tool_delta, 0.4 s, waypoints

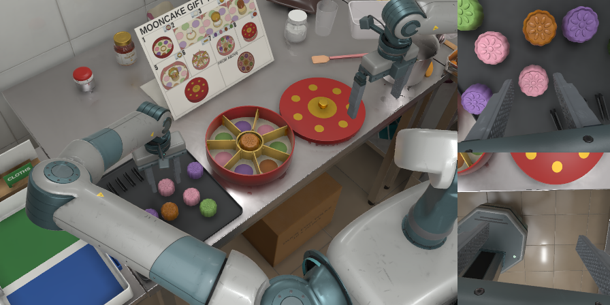R 360 911 841, 0 100 0, 87 0 49, 128. L -177 1116 739, 0 100 0, -90 0 -43, 58. Camera 1159, 0 80 60, 100 0 0

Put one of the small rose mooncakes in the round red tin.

R500500500500500500500 L499500518500499500500
